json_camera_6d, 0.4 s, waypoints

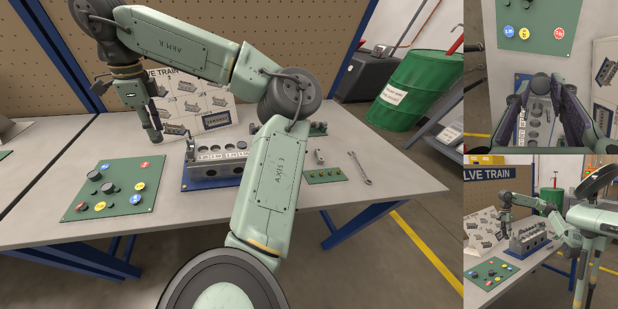R -227 -71 445, -1 71 71, -24 -69 69, 34. Base. Head -7 45. Camera 461, 0 -71 -70
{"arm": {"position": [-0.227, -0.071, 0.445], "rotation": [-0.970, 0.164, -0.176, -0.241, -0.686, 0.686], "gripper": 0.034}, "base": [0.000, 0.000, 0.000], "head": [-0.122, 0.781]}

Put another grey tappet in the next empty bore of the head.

{"arm": {"position": [-0.128, -0.100, 0.437], "rotation": [-0.972, 0.166, -0.168, -0.236, -0.683, 0.691], "gripper": 0.031}, "base": [0.000, 0.000, 0.000], "head": [-0.109, 0.774]}
